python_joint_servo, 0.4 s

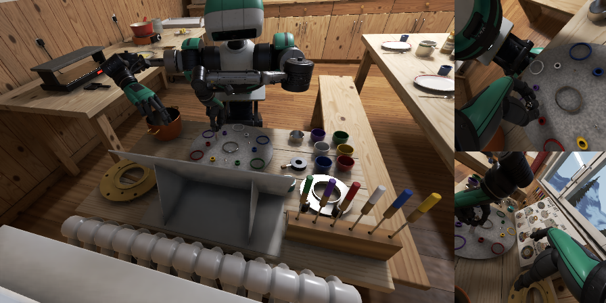R joints 135 84 -93 112 123 -59 -30, 546 -250 886, 14 21 -97, 55 79 26, 96, tips 15 -12 123, 23 106 124, 6 106 125, -10 40 67, -21 39 60. L joints 120 6 -86 89 114 -102 -113, 449 -73 782, 28 -11 -95, 90 -32 30, 21, tips 17 -28 124, 24 -64 125, 7 -64 125, -10 -43 56, -22 -42 51. Torso joints 57. Base. Camera 1123 77 1261, -73 -12 -67, -10 99 -7
right.servo_j([2.354, 1.472, -1.630, 1.954, 2.144, -1.025, -0.527])
right.gripper.move(0.096)
right.move_thumb(0.015, -0.012, 0.123)
right.move_index(0.023, 0.106, 0.124)
right.move_middle(0.006, 0.106, 0.125)
right.move_ring(-0.010, 0.040, 0.067)
right.move_little(-0.021, 0.039, 0.060)
left.servo_j([2.102, 0.106, -1.508, 1.558, 1.994, -1.780, -1.980])
left.gripper.move(0.021)
left.move_thumb(0.017, -0.028, 0.124)
left.move_index(0.024, -0.064, 0.125)
left.move_middle(0.007, -0.064, 0.125)
left.move_ring(-0.010, -0.043, 0.056)
left.move_little(-0.022, -0.042, 0.051)
torso.move(0.057)
base.move(0.000, 0.000, 0.000)

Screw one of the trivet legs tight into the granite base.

right.move_ring(-0.010, 0.040, 0.066)
left.servo_j([2.106, 0.103, -1.511, 1.562, 1.992, -1.781, -1.972])
left.gripper.move(0.027)
left.move_thumb(0.016, -0.025, 0.125)
left.move_index(0.024, -0.068, 0.125)
left.move_middle(0.007, -0.068, 0.125)
left.move_little(-0.021, -0.041, 0.051)
